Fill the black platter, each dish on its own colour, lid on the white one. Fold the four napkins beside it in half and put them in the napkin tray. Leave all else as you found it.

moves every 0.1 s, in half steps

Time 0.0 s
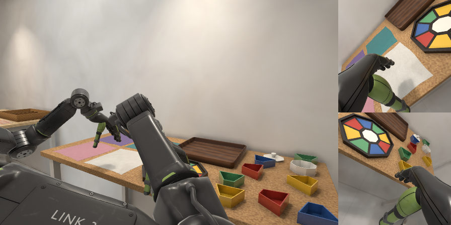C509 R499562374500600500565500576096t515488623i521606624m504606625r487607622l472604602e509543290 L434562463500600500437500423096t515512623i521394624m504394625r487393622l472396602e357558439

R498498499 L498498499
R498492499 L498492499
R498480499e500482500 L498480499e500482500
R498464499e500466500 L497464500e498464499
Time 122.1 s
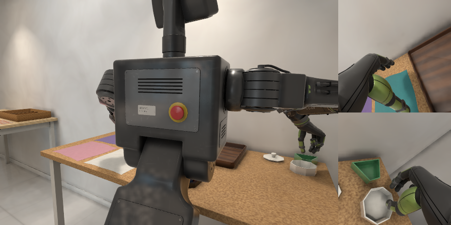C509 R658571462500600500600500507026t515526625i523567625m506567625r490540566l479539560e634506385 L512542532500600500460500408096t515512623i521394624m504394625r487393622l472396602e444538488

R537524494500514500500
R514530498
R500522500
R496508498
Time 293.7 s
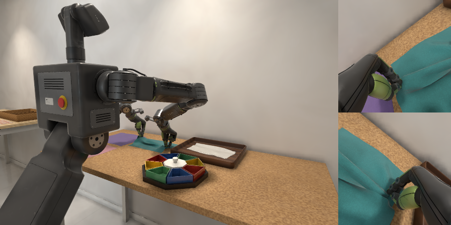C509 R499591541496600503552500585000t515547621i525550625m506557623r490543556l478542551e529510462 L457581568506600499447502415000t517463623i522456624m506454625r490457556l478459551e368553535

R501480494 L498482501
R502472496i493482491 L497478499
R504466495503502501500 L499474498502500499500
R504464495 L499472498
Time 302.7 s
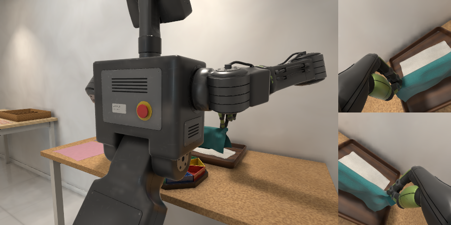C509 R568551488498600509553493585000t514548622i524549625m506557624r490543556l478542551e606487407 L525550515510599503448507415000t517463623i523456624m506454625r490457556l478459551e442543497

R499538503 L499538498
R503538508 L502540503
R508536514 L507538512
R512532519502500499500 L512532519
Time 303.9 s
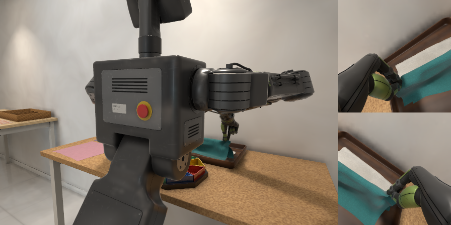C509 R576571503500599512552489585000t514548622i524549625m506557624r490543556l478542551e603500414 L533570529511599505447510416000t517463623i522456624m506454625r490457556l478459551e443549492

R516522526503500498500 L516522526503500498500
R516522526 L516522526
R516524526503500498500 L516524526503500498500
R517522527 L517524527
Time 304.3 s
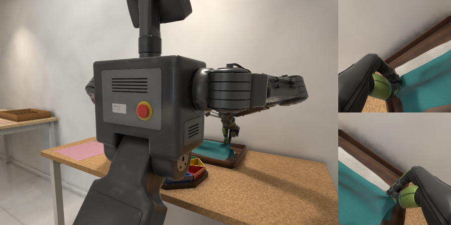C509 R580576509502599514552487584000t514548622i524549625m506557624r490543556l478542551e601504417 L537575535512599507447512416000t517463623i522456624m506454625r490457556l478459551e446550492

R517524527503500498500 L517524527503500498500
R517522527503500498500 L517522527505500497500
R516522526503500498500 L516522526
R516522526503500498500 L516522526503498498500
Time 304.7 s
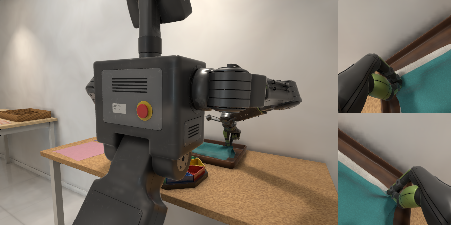C509 R584581514503599515552486584000t514548622i524549625m506557624r490543556l478542551e598508421 L540580541513599509447514416000t517463623i522456624m506454625r490457556l478459551e449551491

R514522522503500498500 L514520522
R512520519504500500500 L512520519503500498500e513496502
R508514514 L508514514
R508508509503500498500 L505510509
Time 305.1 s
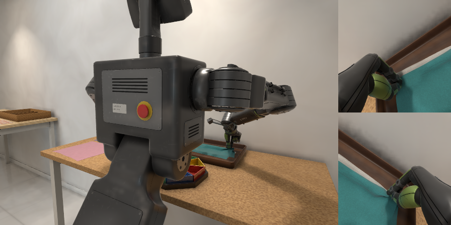C509 R586586519503598517552484584000t514548622i524548625m506557624r490543556l478542551e596512423 L543585546514598510448516416000t517463623i522456624m506454625r490457556l478459551e452550491

R503502505 L503504505502500499500
hold
hold
hold
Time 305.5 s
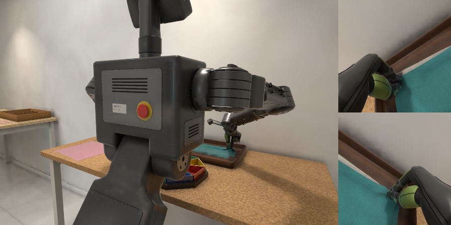C509 R587586520504598518551482584000t514549621i523545624m506557624r490543556l478542551e595512424 L544586546515598511448517416000t517463623i522456624m506454625r490457556l478459551e453550491

hold
hold
hold
Rm499485492
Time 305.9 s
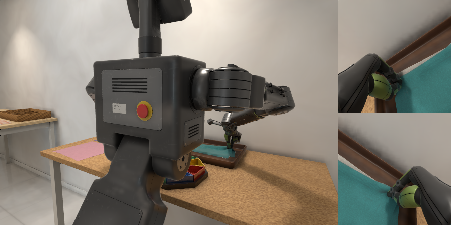C509 R587586520504598518551482584000t514550621i522544623m506557624r490543556l478542551e595512424 L544586546515598511448517416000t517463623i522456624m506454625r490457556l478459551e453550491

hold
hold
Rt506524486
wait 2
R501498502
R504498507
R507496512 L502498499
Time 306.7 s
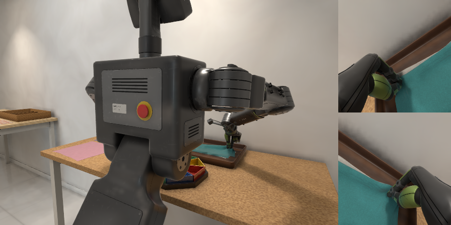C509 R587586521504598518551482584000t514550621i522544623m506557624r490543556l478542551e594512424 L544586546515598511448517416000t517463623i522456624m506454625r490457556l478459551e453550491

R509496515500502500500
R511496517 L502496499
R508496516 L502496499499500498500
R507496512500500500500
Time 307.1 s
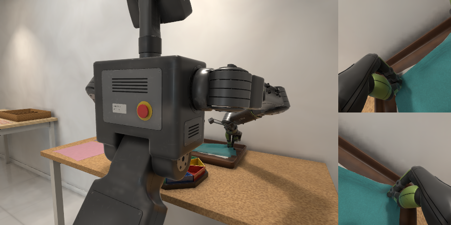C509 R590586525504598518552482584000t514550621i522544623m506557624r490543556l478542551e592513427 L544586547515598511448517416000t517463623i522456624m506454625r490457556l478459551e453550491

R504498507
hold
hold
hold
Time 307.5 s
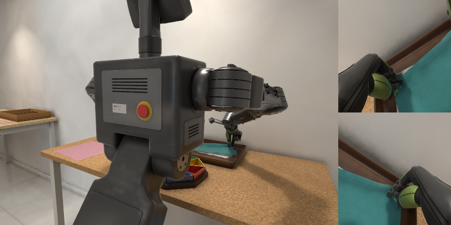C509 R590586526504598518552483584000t514550621i522544623m506557624r490543556l478542551e591513427 L544586547515598510448517416000t517463623i522456624m506454625r490457556l478459551e453550491

R497488492 L497490495
R494478487498500501500 L495480491
R492468484497500502500 L492472486499500503500
R491464482497500502500 L491468485498500504500
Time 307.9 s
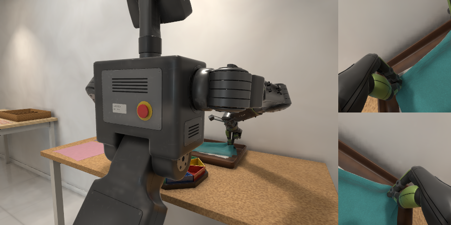C509 R589582523503599517552484584000t514550621i522544623m506557624r490543556l478542551e593510426 L543582545514598510448516416000t517463623i522456624m506454625r490457556l478459551e452550492

R489462479497500502500 L489462483497500502500
R485460476 L487460480497500502500
R485460472497500502500e513468490 L486462478
R483462468 L485464476497500502500
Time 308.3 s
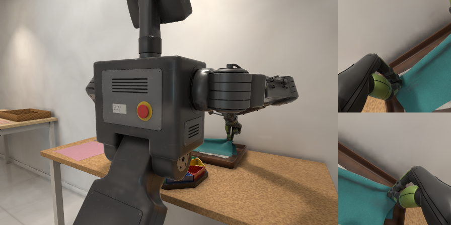C509 R586574518502599515553487584000t514551620i522543623m506558625r490543556l478542551e597504423 L541574541513599508448514416000t517463623i522456624m506454625r490457556l478459551e450548493

R483464468497500502500 L483466473
R483464468 L483466473498500501500
R482466467 L483468473498500501500
R482466467497500499500 L483468473497500502500
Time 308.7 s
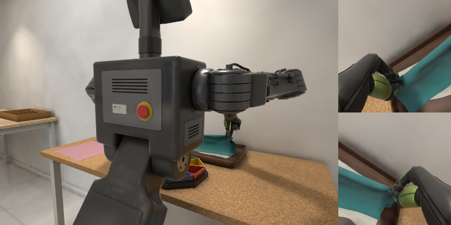C509 R582566512501599514553488584000t514551620i522543623m506558625r490543556l478542551e600498419 L537567535512599507448512416000t517463623i522456624m506454625r490457556l478459551e448547494

R482468467496500500500 L483468473
R480468468497498502500 L483466473498500504500
R479468466497500502500 L482468471
R481470465497500502500 L482468471498500501500
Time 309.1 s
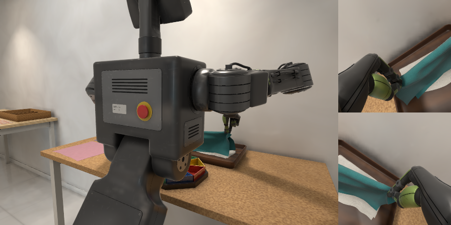C509 R578560505500599511553491585000t514551620i522543623m506558625r490543556l478542551e602494415 L534561529511599505448510415000t517463623i522456624m506454625r490457556l478459551e446546495

R478470464 L482470471498500501500e490488506
R478470464498500501500 L482468471497500502500
R478472464 L482470471
R480476463497500502500 L481472469497500502500
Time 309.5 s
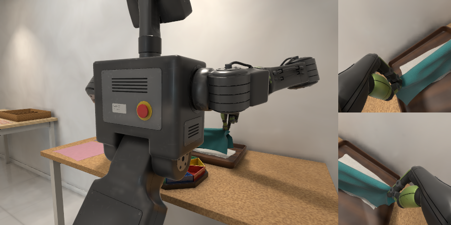C509 R573554497499599510553492585000t514551620i522543623m506558625r490543556l478542551e604490411 L530555523510599503448508415000t517463623i522456624m506454625r490457556l478459551e444544496

R477478463 L480474468
R478482460 L479476466
R479486462 L480482468
R480490468 L482488471
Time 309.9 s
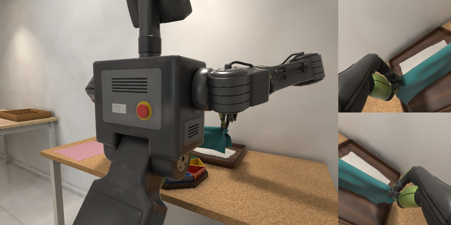C509 R569551490498600509553493585000t513551620i522543623m506558625r490543556l478542551e605487408 L526550517510599503448508415000t517463623i522456624m506454625r490457556l478459551e442544496

R484492474 L486492478
R488494481 L489492483
R494496490
hold
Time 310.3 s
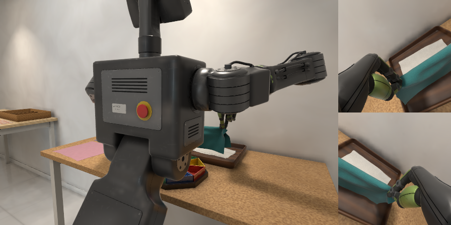C509 R567550487498600509553493585000t513551620i522543623m506558625r490543556l478542551e606486406 L524550514510600503448507415000t517463623i522456624m506454625r490457556l478459551e442544496

L499498498
hold
hold
hold
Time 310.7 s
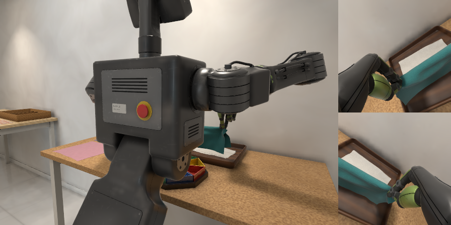C509 R567550487498600509553493585000t513551620i522543623m506558625r490543556l478542551e606486407 L524550514509600502448507415000t517463623i522456624m506454625r490457556l478459551e442544496

hold
hold
hold
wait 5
R498504497 L500504500
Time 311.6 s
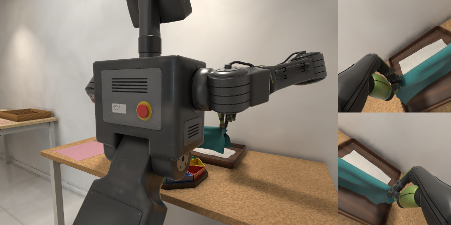C509 R567550487498600509553493585000t513551620i522543623m506558625r490543556l478542551e606486407 L524550514509600502448507415000t517463623i522456624m506454625r490457556l478459551e442544496

R497510495 L501510502
R495518496 L502516503
R495524496 L503520505
R496528498 L505524509
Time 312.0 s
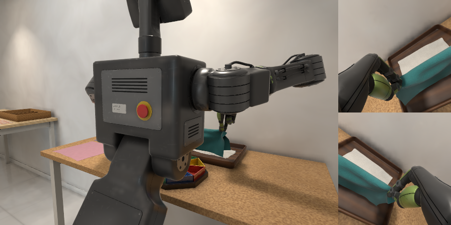C509 R566554486498600509553493585000t513551620i522543623m506558625r490543556l478542551e606489407 L525553515509600502448507415000t517463623i522456624m506454625r490457556l478459551e441545495

R498530501502500499500 L505524509
R503526508 L506522510
R507524512 L508522514
R511520517502500499500 L509520515
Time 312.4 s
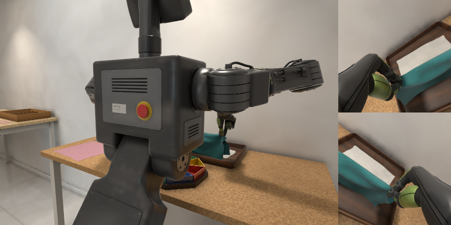C509 R567560488499600509553493585000t513551620i522543623m506558625r490543556l478542551e605492409 L526559518509600502448507415000t517463623i522456624m506454625r490457556l478459551e440547494

R512518519e496508509 L509518515501500497500
R513516520502500499500e495502510 L511516517
R514512522e495508510 L511514517502500499500
R516512523502500499500 L512514519
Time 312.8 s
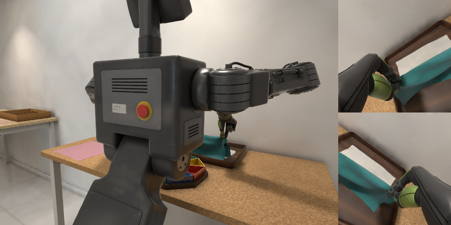C509 R569564492499599510552492585000t513551620i522543623m506558625r490543556l478542551e604494411 L529562521510599502448508415000t517463623i522456624m506454625r490457556l478459551e441548493

R516512523502500499500 L513514518502500499500
R514512522502500499500 L513514518
R514510522 L512512519503500498500
R515510524503500498500 L513512520
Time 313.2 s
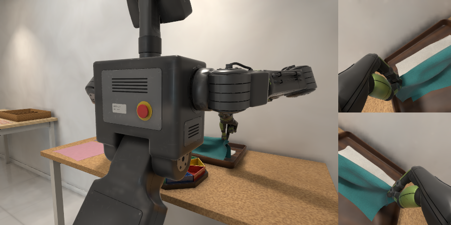C509 R573568498500599511552491585000t513551620i522543623m506558625r490543556l478542551e603496413 L532566526511599504448509415000t517463623i522456624m506454625r490457556l478459551e443548493

R515510524 L513512520
R515510524 L513510520502500499500
R515508524502500499500 L513510520
R515508524 L512512519503500498500
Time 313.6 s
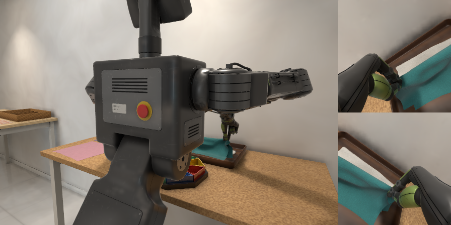C509 R577570504501599512552489585000t513551620i522543623m506558625r490543556l478542551e602499415 L535569531511599505448510415000t517463623i522456624m506454625r490457556l478459551e445549493

R515510524502500499500 L512512519
R513508520502500499500 L511510517
R512506516 L509508515502500499500
R510504513502500499500 L507506512
